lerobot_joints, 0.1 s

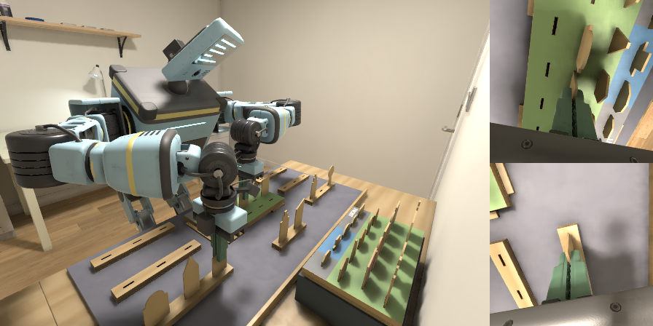R joints 126 38 -95 85 94 -88 -43, 584 -225 75, 0 0 -100, 100 1 0, 2. L joints 126 16 -94 103 95 -86 -2, 446 10 72, 0 0 -100, -100 -1 0, 2. Torso joints 356. Base. Camera 885 -500 444, -61 71 -36, 75 66 3
{"right_j1.pos": 125.9, "right_j2.pos": 37.6, "right_j3.pos": -95.1, "right_j4.pos": 85.2, "right_j5.pos": 94.3, "right_j6.pos": -88.4, "right_j7.pos": -43.0, "right_grip.pos": 2, "left_j1.pos": 126.3, "left_j2.pos": 16.1, "left_j3.pos": -93.9, "left_j4.pos": 103.3, "left_j5.pos": 94.7, "left_j6.pos": -86.3, "left_j7.pos": -2.4, "left_grip.pos": 2, "t1.pos": 355.7, "forward.pos": 0.0, "left.pos": 0.0, "turn_left.pos": 0.0}

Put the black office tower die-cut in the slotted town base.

{"right_j1.pos": 126.2, "right_j2.pos": 37.6, "right_j3.pos": -94.9, "right_j4.pos": 85.1, "right_j5.pos": 94.6, "right_j6.pos": -88.9, "right_j7.pos": -43.1, "right_grip.pos": 0, "left_j1.pos": 126.3, "left_j2.pos": 16.1, "left_j3.pos": -94.0, "left_j4.pos": 103.4, "left_j5.pos": 94.6, "left_j6.pos": -86.2, "left_j7.pos": -2.4, "left_grip.pos": 11, "t1.pos": 355.5, "forward.pos": 0.0, "left.pos": 0.0, "turn_left.pos": 0.0}
